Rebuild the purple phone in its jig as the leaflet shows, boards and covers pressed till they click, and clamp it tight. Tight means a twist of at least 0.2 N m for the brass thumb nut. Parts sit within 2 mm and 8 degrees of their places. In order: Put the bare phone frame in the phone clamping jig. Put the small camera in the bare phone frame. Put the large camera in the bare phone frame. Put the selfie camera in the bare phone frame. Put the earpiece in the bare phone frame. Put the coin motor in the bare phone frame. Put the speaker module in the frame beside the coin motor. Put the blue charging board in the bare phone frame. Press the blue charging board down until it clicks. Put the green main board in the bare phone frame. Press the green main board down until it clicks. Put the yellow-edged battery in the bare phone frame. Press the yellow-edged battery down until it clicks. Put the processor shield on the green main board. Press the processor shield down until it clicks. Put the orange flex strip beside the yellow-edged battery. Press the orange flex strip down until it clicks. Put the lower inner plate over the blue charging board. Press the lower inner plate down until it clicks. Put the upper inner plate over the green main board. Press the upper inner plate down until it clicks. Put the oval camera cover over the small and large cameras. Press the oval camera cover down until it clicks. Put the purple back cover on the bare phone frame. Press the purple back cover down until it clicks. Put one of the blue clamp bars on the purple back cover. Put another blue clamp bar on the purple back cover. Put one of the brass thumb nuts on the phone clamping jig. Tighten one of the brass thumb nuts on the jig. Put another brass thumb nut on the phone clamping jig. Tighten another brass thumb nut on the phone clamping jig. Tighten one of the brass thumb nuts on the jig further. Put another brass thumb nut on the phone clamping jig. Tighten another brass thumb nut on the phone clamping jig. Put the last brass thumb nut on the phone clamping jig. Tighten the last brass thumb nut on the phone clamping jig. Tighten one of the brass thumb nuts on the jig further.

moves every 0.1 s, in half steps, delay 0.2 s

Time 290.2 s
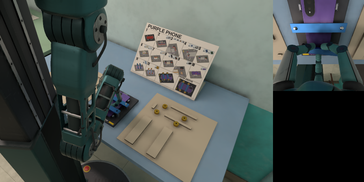C543 R479667406500600500542500409031t500476651i519511651m477513652e466627330

Rt500499500i502501500m499501500
hold
R500496500
R500488500
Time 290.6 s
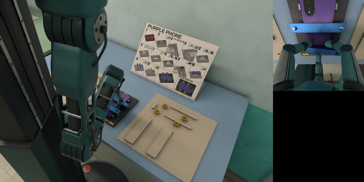C543 R479667406500600500542500409044t500470652i526515652m474515652e466627330

R500478500
R500470500
R500476500
hold
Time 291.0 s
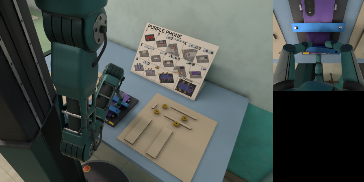C543 R479663406500600500542500409044t500470652i526515652m474515652e466627331

hold
R502500499
R518498486
R534500476
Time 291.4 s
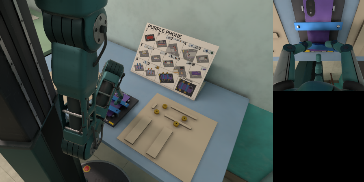C543 R479661406500600500542500409044t500470652i526515652m474515652e466627331

R532506476
R521510483
R511514491
R505518495
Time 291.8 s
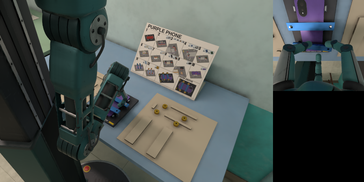C543 R485662402500600500542500409044t500470652i526515652m474515652e462627331

R502516499
R502510501
R501504502
R503502505
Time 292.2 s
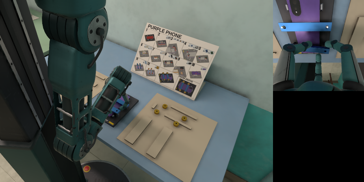C543 R486665401500600500542500409044t500470652i526515652m474515652e462626330

R503500505
hold
R501500502
R501500502
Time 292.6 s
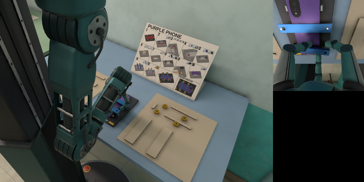C543 R486665402500600500542500409044t500470652i526515652m474515652e462627331

R501500502
hold
hold
hold
